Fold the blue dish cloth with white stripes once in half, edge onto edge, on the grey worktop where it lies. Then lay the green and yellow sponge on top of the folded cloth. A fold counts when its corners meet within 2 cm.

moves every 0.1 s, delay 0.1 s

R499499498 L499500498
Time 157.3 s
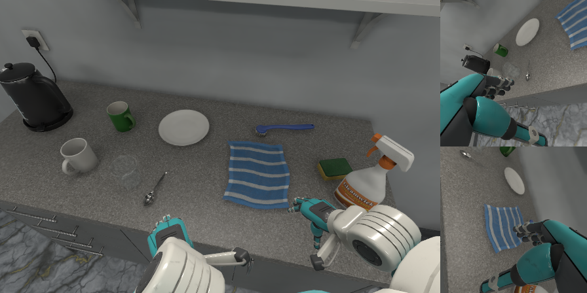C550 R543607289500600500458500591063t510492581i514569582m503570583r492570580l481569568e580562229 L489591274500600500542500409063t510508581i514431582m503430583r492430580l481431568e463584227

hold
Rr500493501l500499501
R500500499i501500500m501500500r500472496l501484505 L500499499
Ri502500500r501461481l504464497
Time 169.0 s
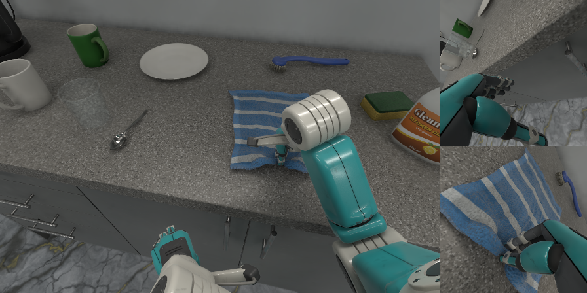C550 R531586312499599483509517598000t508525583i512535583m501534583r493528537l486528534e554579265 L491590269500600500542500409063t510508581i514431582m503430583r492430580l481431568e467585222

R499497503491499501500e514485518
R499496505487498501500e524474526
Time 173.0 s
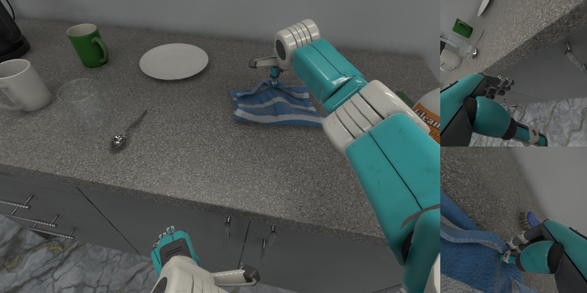C550 R535581366501600504505496600000t508526583i512536584m501535583r493528537l486528534e548546295 L491590269500600500542500409063t510508581i514431582m503430583r492430580l481431568e467585221

R497500498
R496501498t504519492i501489495m503492495
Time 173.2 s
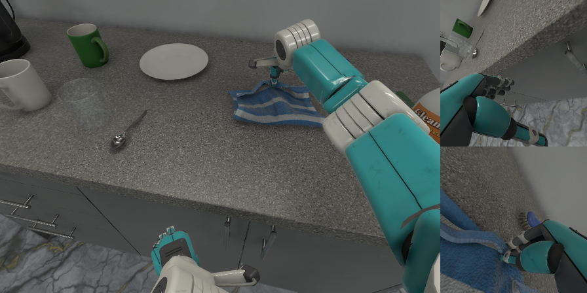C550 R535581366501600504505496600000t508526583i512536584m501535583r493528537l486528534e548546295 L491590269500600500542500409063t510508581i514431582m503430583r492430580l481431568e467585221

Rt503506497i502497498m503501498r500499502l501499502
Rt502491499i502510499m502511499r500499504l501498503
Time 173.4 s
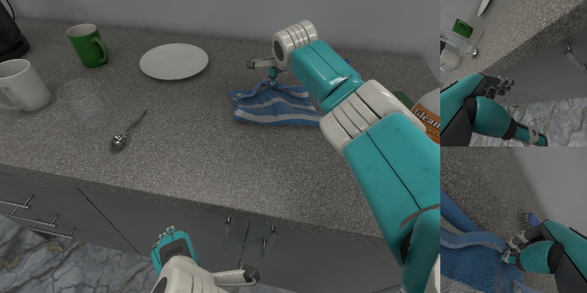C550 R534581367501600504505496600000t509526583i513537584m503536584r493528537l486528534e547546295 L491590269500600500542500409063t510508581i514431582m503430583r492430580l481431568e467585221

Rt500485499i502514499m500514499r500499506l500499503
Rt500484499i501514499m501514500
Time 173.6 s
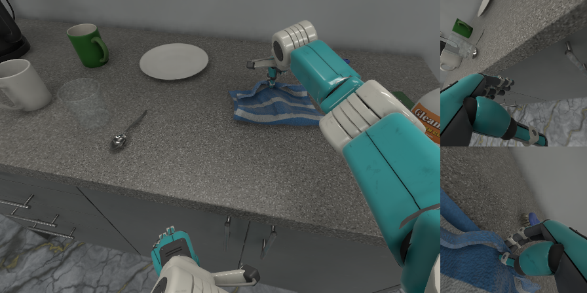C550 R534581367501600504505496600004t510525582i515539583m504539583r493527539l486527535e547546295 L491590269500600500542500409063t510508581i514431582m503430583r492430580l481431568e467585221

R499498497t500490500i501508500m500507500l500500501
Rt500497500i500502500m500502500l500500501
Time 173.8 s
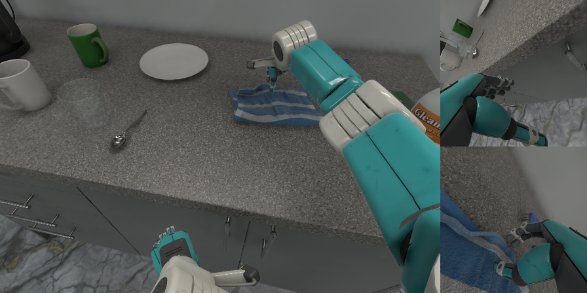C550 R534581367501600504505496600029t510512582i516551582m504551583r493527543l486526537e547546295 L491590269500600500542500409063t510508581i514431582m503430583r492430580l481431568e467585221

Rl500500501
Rl500500501
Rl500500501
hold
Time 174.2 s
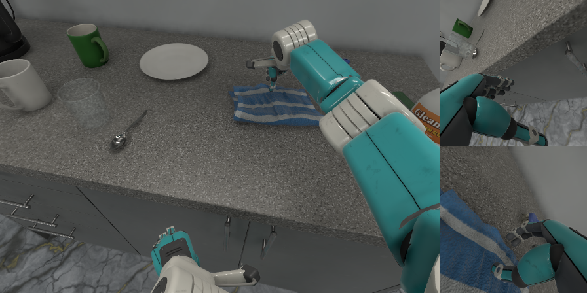C550 R534581367501600504505496600030t510511582i516551583m504551582r493527543l486526539e547546295 L491590269500600500542500409063t510508581i514431582m503430583r492430580l481431568e467585221

hold
R500498499502500500500
R500496501505500501500
R500493503508500501500
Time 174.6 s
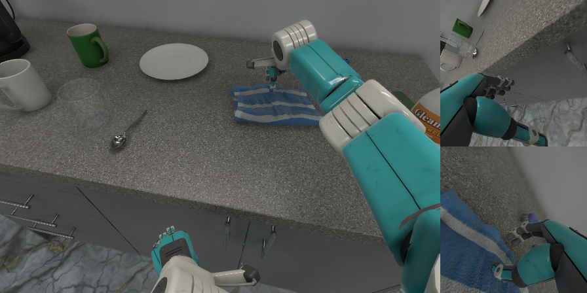C550 R534581367501600504505496600030t510511582i516551583m504551582r493527543l486526539e547546295 L491590269500600500542500409063t510508581i514431582m503430583r492430580l481431568e467585221

R500489505509500500500
R500482503506500500500t500497500i500503500m500503500
